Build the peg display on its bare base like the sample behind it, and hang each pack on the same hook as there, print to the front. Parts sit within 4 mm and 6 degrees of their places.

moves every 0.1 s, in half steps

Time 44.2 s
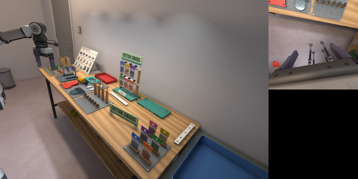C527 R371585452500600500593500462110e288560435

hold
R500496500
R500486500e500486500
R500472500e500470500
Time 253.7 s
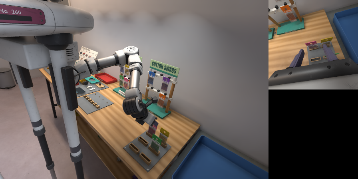C527 R539622385550571550570500429065e506549440

R491562405e542522391
R506576424e533526402
R520584443e524534421
R525572467e516536447
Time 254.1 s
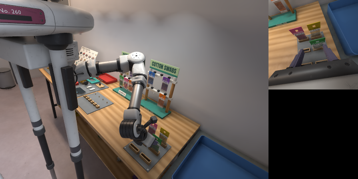C527 R540637368550570550570500429065e513554419

R521556482498500501500
R514528495
hold
R500500500
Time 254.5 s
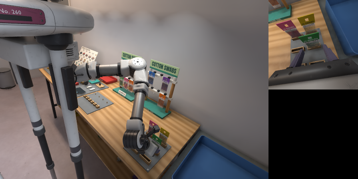C527 R543644366550571550571500429065e514559416

hold
hold
R508510507
R515518514500500497500
R520520520
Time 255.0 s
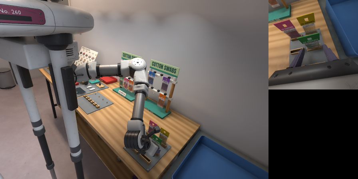C527 R545646367550571550571500429065e514560417

R519516519
R512508513
hold
R500500500
hold
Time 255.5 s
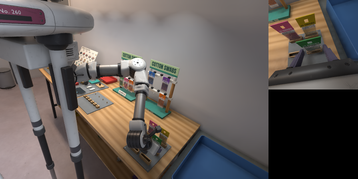C527 R547648370551570550571499429065e514560418

hold
hold
R500500500500500500497
R500500500500500500496
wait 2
R500500500500500500497
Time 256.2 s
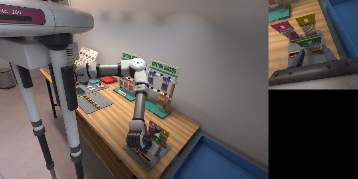C527 R547648370551570550570499429061e514560418

hold
R500500500500500500497
hold
R500500500500500500497
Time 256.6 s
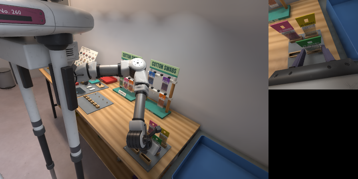C527 R547648370551570550570499429055e514560418

hold
hold
R500500500500500500497
hold
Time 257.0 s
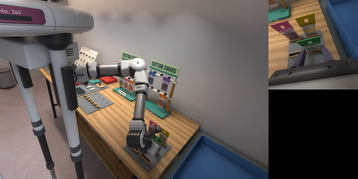C527 R547648370551570550570499429050e514560418

hold
hold
R500500500500500500497
R500500500500500500496
R500500500500500500509
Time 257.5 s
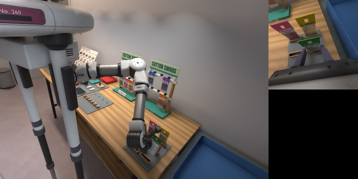C527 R547648370551570550570499429047e514560418

R500500500500500500497
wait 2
R500500500500500500509
hold
R500500500500500500497
hold
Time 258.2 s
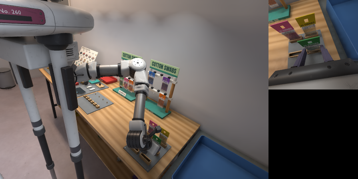C527 R547648370551570550570499429048e514560418

hold
R500500500500500500509
hold
R500500500500500500497
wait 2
R500500500500500500509
R500500500500500500509
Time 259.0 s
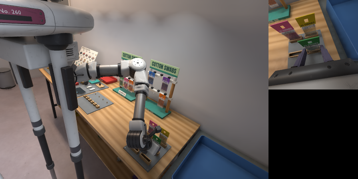C527 R547648370551570550570499429046e514560418

R500500500500500500509
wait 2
R500486500
R500472500
R500462500
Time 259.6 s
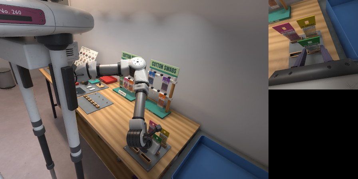C527 R547646370551570550570499429047e514559419

R500460503
R492448516
R483434535
R476424552
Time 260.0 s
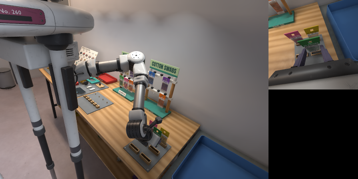C527 R546635373551570550570499429047e511551424

R474424566
R472430577e454444583
R474436586e450472601
R479446594e442480604
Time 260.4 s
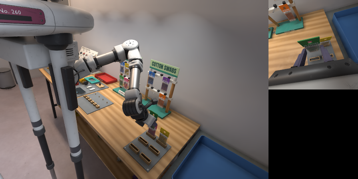C527 R540620388551570549570499429047e502540441

R483458599500500500500e434492607
R487470604e427502607
R489482607e420502600
R494494608e417514597
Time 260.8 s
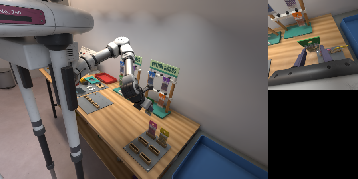C527 R537614409551571549570500429047e487539463

R497504608502500499500e415528594
R502514608e414528582
R504522608
R507528604500502500500
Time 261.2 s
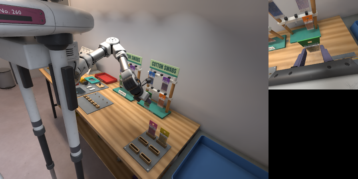C527 R537615429551570550570500428047e470544479

R507534604
R508538603
R510542602
R509542600
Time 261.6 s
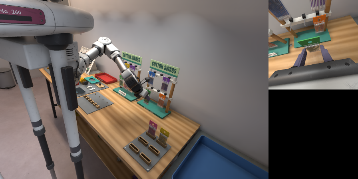C527 R539624453551571549569500428047e455546487

R507542599
R506536597
R504530591
R500520574502502499500
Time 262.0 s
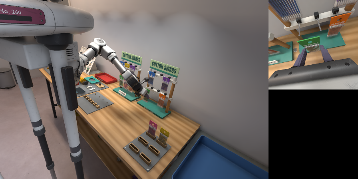C527 R540630470551571549569500428047e444549491

R497510554
R497504530
hold
R500500500
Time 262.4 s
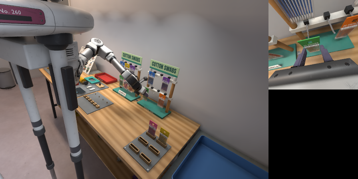C527 R539633480552570549568500427047e440550492

hold
hold
hold
R505500506
R509502513
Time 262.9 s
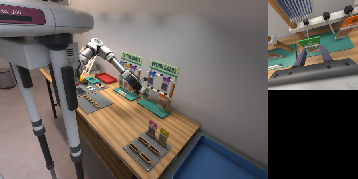C527 R540633480552570549568500427047e440550492

R513506515
R515506514498500501500
R516504515
R516504515
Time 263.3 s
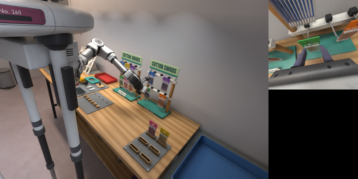C527 R543634484551571549569500427047e441551492

R517504517
R519504516
R514504512
R508508507
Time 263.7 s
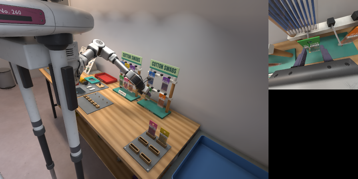C527 R546634487551571549569500427047e443552492

hold
hold
hold
R500500500500500500518
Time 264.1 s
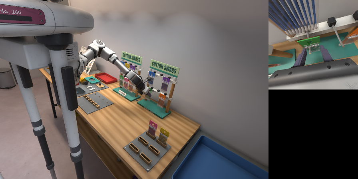C527 R546635487552571549568500427047e443552492

hold
hold
hold
hold
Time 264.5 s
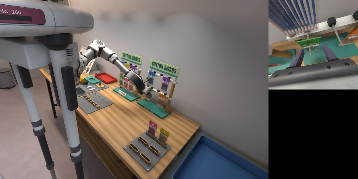C527 R547635487552571549569500427065e443552492

hold
R483498483
R465496461
R461490429
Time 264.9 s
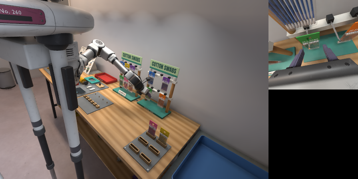C527 R544635485552571548568500427065e442552492

R469488404
R478488388
R478488385500498500500
R480486384
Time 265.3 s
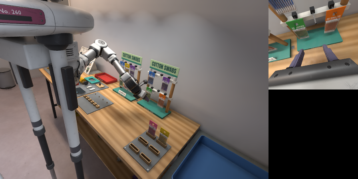C527 R537632462552570549569500427065e449551490

R481484385
R481484385
R481486385
R484488386501498502500e599522455
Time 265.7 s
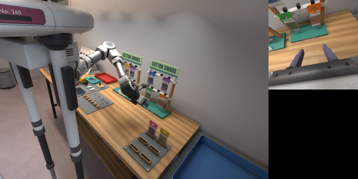C527 R533629439551570549569500428065e466553484

R485490385
R490496384e607508427
R497504384e608488404
R510520389e605478386
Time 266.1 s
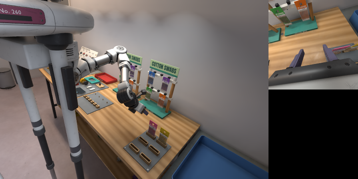C527 R531628415551570550570500428065e487555469

R523536396498498501500e592500391
R539554415
R546564434
R544558458
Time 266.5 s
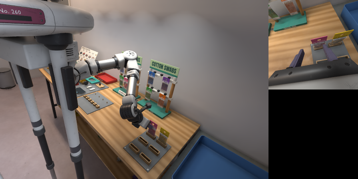C527 R538638397550571550571500429065e503559450

R534544475500500500500
R519524489
hold
hold
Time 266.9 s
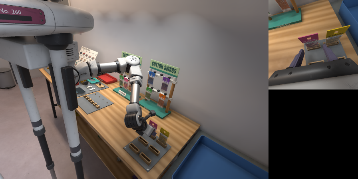C527 R543644393550571550571500429065e506563445

hold
R500500500
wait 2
R504510509
R509520516502500499500
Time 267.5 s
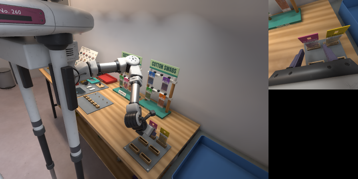C527 R543645394550571550571500429065e506563446

R515522521
R517516520
R515508514
hold
